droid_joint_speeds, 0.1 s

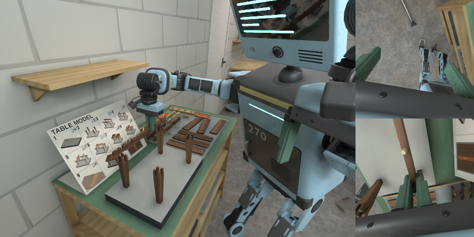R joints 108 55 -77 103 -87 103 11, 475 -302 227, -1 0 -100, 61 -79 0, 7. L joints 150 55 -94 98 120 -116 49, 401 319 439, 0 0 -100, 0 -100 0, 110. Torso joints 470. Base. Camera 662 416 621, -37 -83 -43, -92 40 1

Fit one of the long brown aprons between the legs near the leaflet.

[-0.01, -0.02, -0.01, -0.01, -0.01, -0.01, 0.00, 1.00, -0.01, 0.01, 0.00, -0.01, -0.01, 0.00, -0.02, 0.00, 0.001, 0.000, 0.000, 0.00]
